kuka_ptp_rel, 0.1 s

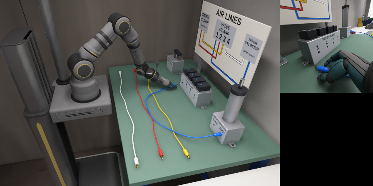R joints -18 45 4 115 59 -51 43, 561 82 10, 75 24 -61, 31 -95 0, 18, tips 13 19 104, 13 61 105, 5 37 62. Torso joints 575. Base. Camera 154 -848 655, 17 80 -58, 98 -21 0

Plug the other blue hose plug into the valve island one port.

GRIP(12.5)
SET_thumb({thumb_x -0.9, thumb_y 2.0, thumb_z 0.0})
SET_index({index_x -0.9, index_y -2.0, index_z 0.0})
